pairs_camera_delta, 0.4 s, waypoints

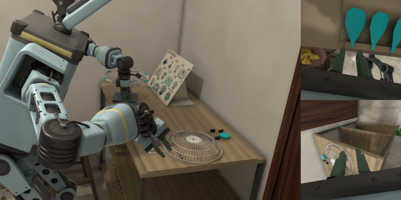R 53 182 1113, 47 66 58, -72 67 -19, 23. L -150 -4 1732, -7 92 38, 20 38 -90, 26. Base. Camera 754, 7 -93 -37

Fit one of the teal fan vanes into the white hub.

R: position x=+0 y=+0 z=+0 | L: position x=-4 y=+58 z=+19 rotation rx=+0.4 ry=-5.1 rz=-2.1 | base forward=+0 left=+0 turn_left=+0.0
